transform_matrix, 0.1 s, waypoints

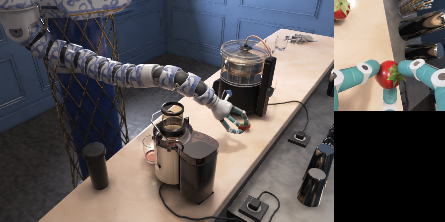R 576 717 90, 23 72 -65, 92 5 38, 27, tips 0 -22 147, 17 10 147, -19 12 147. Camera 1512 319 802, -84 8 -54, 11 99 -2
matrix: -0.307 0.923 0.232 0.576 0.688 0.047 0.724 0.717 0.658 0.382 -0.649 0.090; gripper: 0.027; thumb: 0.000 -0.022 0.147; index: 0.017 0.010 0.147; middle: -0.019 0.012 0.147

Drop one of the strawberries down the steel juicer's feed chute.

matrix: -0.201 0.935 0.292 0.608 0.762 -0.038 0.646 0.655 0.615 0.352 -0.705 0.190; gripper: 0.012; thumb: 0.000 -0.017 0.146; index: 0.012 0.007 0.144; middle: -0.014 0.007 0.144
